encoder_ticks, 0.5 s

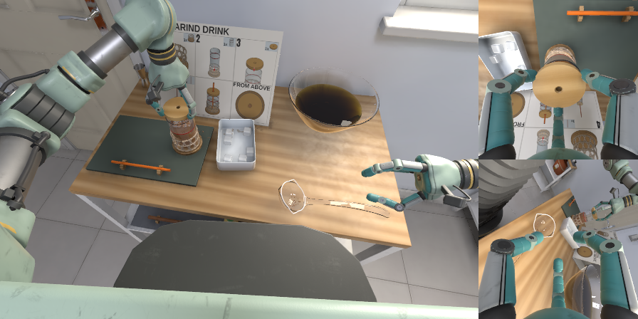R joints 9 76 -28 104 164 -73 -14, 366 -285 165, 8 92 -38, 88 12 46, 55, tips 0 -35 147, 31 18 147, -31 18 147. L joints 72 29 -60 83 122 -137 32, 570 195 176, 0 0 -100, -40 92 0, 75, tips 0 47 146, 38 -22 146, -39 -23 146. Torso joints 405. Base. Head 3 56. Camera 97 2 628, 56 3 -83, 5 -100 0
2153,2910,1734,3226,3910,1218,1893,55,0,-35,147,31,18,147,-31,18,147,2862,2378,1367,2991,3440,486,2409,75,0,47,146,38,-22,146,-39,-23,146,405,0,0,2048,2080,2681

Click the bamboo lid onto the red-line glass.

2153,2910,1734,3226,3910,1219,1893,55,0,-36,147,31,18,147,-31,18,147,2863,2379,1367,2991,3441,486,2409,60,0,12,135,-4,3,125,4,2,125,405,0,0,2048,2080,2681
